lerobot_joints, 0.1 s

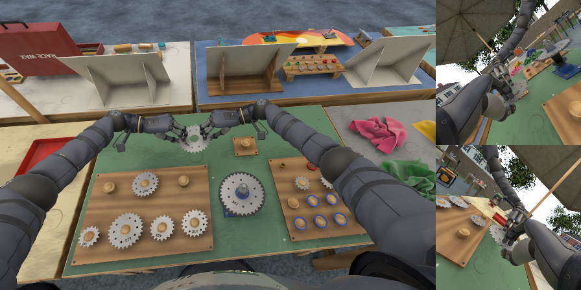R joints 49 18 -57 50 125 -66 -99, 572 -3 136, -1 57 -82, -8 82 57, 12, tips 15 32 124, 23 58 125, 6 60 125, -10 43 56, -22 42 51. L joints 48 29 -58 53 133 -68 -101, 569 97 135, 1 -57 -82, 3 82 -57, 13, tips 15 -32 124, 23 -58 125, 6 -61 124, -10 -43 56, -22 -42 51. Torso joints 849. Base. Head -5 55. Camera 124 -5 720, 57 -5 -82, -8 -100 0
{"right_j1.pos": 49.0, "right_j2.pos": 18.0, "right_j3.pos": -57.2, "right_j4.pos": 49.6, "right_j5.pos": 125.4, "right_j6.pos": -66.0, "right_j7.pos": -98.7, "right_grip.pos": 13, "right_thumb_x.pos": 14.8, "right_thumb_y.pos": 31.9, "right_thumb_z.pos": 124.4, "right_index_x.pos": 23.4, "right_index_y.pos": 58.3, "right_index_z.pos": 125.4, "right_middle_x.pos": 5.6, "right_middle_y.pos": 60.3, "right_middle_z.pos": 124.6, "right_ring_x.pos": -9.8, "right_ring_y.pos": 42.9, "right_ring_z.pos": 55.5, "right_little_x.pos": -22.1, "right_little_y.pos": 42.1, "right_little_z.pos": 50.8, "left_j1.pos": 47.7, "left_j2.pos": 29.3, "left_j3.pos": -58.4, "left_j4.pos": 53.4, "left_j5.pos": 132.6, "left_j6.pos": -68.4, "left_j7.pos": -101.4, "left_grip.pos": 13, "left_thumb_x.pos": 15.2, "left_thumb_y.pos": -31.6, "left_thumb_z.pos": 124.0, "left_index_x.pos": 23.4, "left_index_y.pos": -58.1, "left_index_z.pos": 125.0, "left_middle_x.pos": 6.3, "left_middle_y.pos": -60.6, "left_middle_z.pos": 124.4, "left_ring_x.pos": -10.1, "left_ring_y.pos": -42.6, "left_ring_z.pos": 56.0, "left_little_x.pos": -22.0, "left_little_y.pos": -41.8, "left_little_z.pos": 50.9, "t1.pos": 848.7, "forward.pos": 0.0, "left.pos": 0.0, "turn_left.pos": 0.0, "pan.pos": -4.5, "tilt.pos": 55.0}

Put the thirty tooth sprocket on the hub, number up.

{"right_j1.pos": 45.8, "right_j2.pos": 24.8, "right_j3.pos": -56.8, "right_j4.pos": 61.3, "right_j5.pos": 124.7, "right_j6.pos": -64.9, "right_j7.pos": -94.2, "right_grip.pos": 0, "right_thumb_x.pos": 15.2, "right_thumb_y.pos": 43.8, "right_thumb_z.pos": 120.7, "right_index_x.pos": 23.4, "right_index_y.pos": 58.2, "right_index_z.pos": 125.4, "right_middle_x.pos": 6.3, "right_middle_y.pos": 56.7, "right_middle_z.pos": 122.9, "right_ring_x.pos": -9.9, "right_ring_y.pos": 43.1, "right_ring_z.pos": 55.3, "right_little_x.pos": -21.4, "right_little_y.pos": 41.3, "right_little_z.pos": 51.6, "left_j1.pos": 43.7, "left_j2.pos": 34.3, "left_j3.pos": -58.5, "left_j4.pos": 68.5, "left_j5.pos": 130.6, "left_j6.pos": -59.5, "left_j7.pos": -94.4, "left_grip.pos": 0, "left_thumb_x.pos": 15.7, "left_thumb_y.pos": -43.4, "left_thumb_z.pos": 120.3, "left_index_x.pos": 23.2, "left_index_y.pos": -56.2, "left_index_z.pos": 124.4, "left_middle_x.pos": 6.1, "left_middle_y.pos": -58.1, "left_middle_z.pos": 123.7, "left_ring_x.pos": -10.5, "left_ring_y.pos": -42.0, "left_ring_z.pos": 56.6, "left_little_x.pos": -21.7, "left_little_y.pos": -41.8, "left_little_z.pos": 50.8, "t1.pos": 848.7, "forward.pos": 0.0, "left.pos": 0.0, "turn_left.pos": 0.0, "pan.pos": -4.5, "tilt.pos": 55.0}
